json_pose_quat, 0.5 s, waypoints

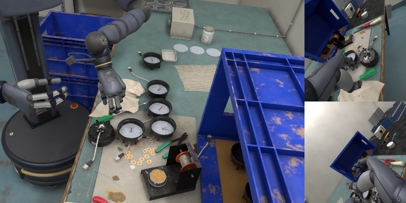R 578 -140 262, 17 98 0, 98 -17 0, 35, tips 14 22 124, 23 72 126, 6 72 125, -10 40 66, -22 39 60. L 542 39 64, 0 0 -100, -100 10 0, 40, tips 15 -20 124, 24 -74 125, 6 -74 125, -10 -40 66, -21 -40 59. Camera 1139 -360 743, -52 53 -67, 65 75 9
{"right": {"position": [0.578, -0.140, 0.262], "rotation": [0.455, -0.541, -0.455, -0.542], "gripper": 0.035, "thumb": [0.014, 0.022, 0.124], "index": [0.023, 0.072, 0.126], "middle": [0.006, 0.072, 0.125], "ring": [-0.010, 0.040, 0.066], "little": [-0.022, 0.039, 0.060]}, "left": {"position": [0.542, 0.039, 0.064], "rotation": [0.001, -0.672, 0.740, 0.001], "gripper": 0.040, "thumb": [0.015, -0.020, 0.124], "index": [0.024, -0.074, 0.125], "middle": [0.006, -0.074, 0.125], "ring": [-0.010, -0.040, 0.066], "little": [-0.021, -0.040, 0.059]}}

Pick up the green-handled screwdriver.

{"right": {"gripper": 0.036, "thumb": [0.015, 0.021, 0.125], "middle": [0.006, 0.073, 0.125], "little": [-0.021, 0.039, 0.060]}, "left": {"position": [0.540, 0.038, 0.012], "rotation": [0.001, -0.657, 0.753, 0.000], "thumb": [0.015, -0.019, 0.124], "index": [0.024, -0.075, 0.125], "middle": [0.006, -0.075, 0.125], "ring": [-0.010, -0.040, 0.067]}}
